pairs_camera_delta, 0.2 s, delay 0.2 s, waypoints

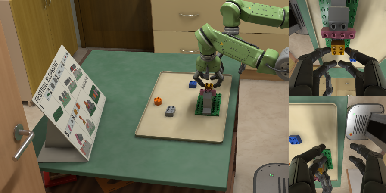R 363 -114 1856, 5 94 32, 97 3 -23, 60, tips 18 -38 146, 18 38 147, -18 38 147, -18 -38 147. L 261 -61 1788, 14 62 77, -97 -6 22, 32, tips 19 24 145, 18 -25 146, -18 -9 142, -18 9 142. Base. Camera 1762, -7 -85 -53

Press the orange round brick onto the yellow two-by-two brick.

R: position x=+0 y=+0 z=+0 rotation rx=+0.4 ry=-0.2 rz=+0.4 thumb thumb_x=+0 thumb_y=-1 thumb_z=+0 index index_x=+0 index_y=+0 index_z=+0 middle middle_x=+0 middle_y=+0 middle_z=+0 ring ring_x=+0 ring_y=+0 ring_z=+0 | L: position x=-53 y=-31 z=-19 rotation rx=-0.8 ry=-8.1 rz=-5.1 grip=+28 thumb thumb_x=+0 thumb_y=+13 thumb_z=+2 index index_x=+0 index_y=-13 index_z=+1 middle middle_x=+0 middle_y=-27 middle_z=+5 ring ring_x=+0 ring_y=+27 ring_z=+5 | base forward=+0 left=+0 turn_left=+0.0
